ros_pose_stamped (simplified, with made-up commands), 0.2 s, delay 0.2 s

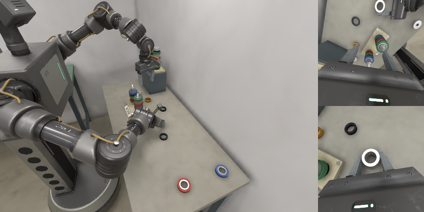R 623 -91 24, 51 49 -71, 69 -72 -1, 47. L 570 37 242, 0 0 -100, -87 -48 1, 71. Base. Camera 457 -729 667, 19 76 -62, 97 -23 1
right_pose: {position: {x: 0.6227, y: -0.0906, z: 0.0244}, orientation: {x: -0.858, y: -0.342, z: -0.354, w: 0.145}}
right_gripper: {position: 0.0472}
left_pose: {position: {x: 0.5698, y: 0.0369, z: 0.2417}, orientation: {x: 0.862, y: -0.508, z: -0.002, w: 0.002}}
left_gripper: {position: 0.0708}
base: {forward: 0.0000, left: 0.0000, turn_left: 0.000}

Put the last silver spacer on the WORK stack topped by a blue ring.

right_pose: {position: {x: 0.5881, y: -0.0799, z: 0.0899}, orientation: {x: -0.861, y: -0.331, z: -0.359, w: 0.139}}
right_gripper: {position: 0.0374}
left_pose: {position: {x: 0.5694, y: 0.0371, z: 0.2419}, orientation: {x: 0.862, y: -0.507, z: -0.001, w: 0.002}}
